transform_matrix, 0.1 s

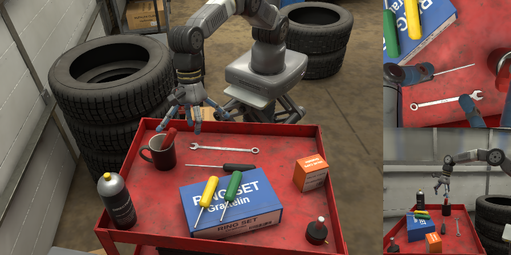R 116 -532 994, 19 -21 -96, -84 46 -27, 44, tips 0 -28 123, 95 0 110, 0 29 123, -96 0 109. Camera 566 -969 1545, -54 52 -66, 74 67 -8
matrix: -0.501 -0.843 0.195 0.116 -0.861 0.463 -0.211 -0.532 0.088 -0.273 -0.958 0.994; gripper: 0.044; thumb: 0.000 -0.028 0.123; index: 0.095 0.000 0.110; middle: 0.000 0.029 0.123; ring: -0.096 0.000 0.109

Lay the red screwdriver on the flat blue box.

matrix: -0.748 -0.616 0.247 0.061 -0.659 0.732 -0.171 -0.535 -0.075 -0.291 -0.954 0.999; gripper: 0.043; index: 0.096 0.000 0.109; ring: -0.095 0.000 0.109
